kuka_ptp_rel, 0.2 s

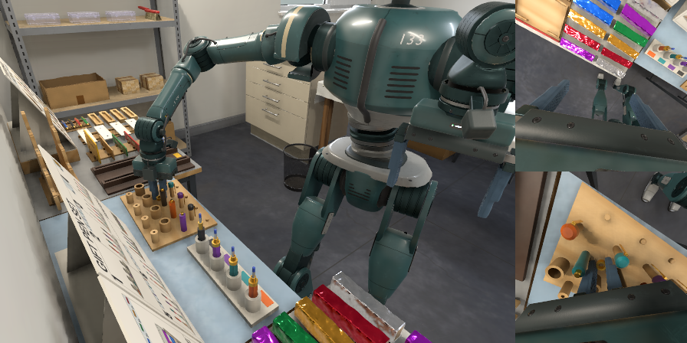R joints 40 78 -71 94 -102 61 -10, 365 -473 801, 1 0 -100, -45 89 -1, 16. L joints 107 54 -91 121 -75 96 -112, 371 200 1101, 0 0 -100, 0 -100 0, 110. Torso joints 439. Base. Camera 837 224 1355, -70 -51 -51, -60 80 2

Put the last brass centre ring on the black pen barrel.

R: PTP_REL {A1 0.58, A2 1.01, A3 0.54, A4 1.30, A5 0.42, A6 1.12, A7 0.18}
R: GRIP(0.0)
L: PTP_REL {A1 0.00, A2 0.06, A3 0.01, A4 0.06, A5 0.00, A6 -0.01, A7 0.00}
